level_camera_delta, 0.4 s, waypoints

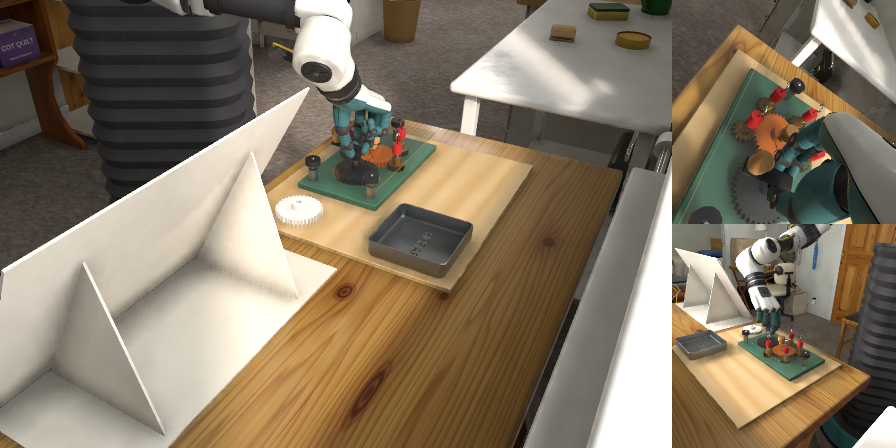R 35 480 943, 0 100 0, 62 0 78, 8, tips 15 36 123, 23 57 125, 6 61 124, -10 40 63, -21 39 57. Base. Camera 550, 0 56 83, 100 -1 0

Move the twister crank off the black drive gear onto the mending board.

R499475494496509498492t502517493i498491497m499492497r500500496l500501497 B500500500
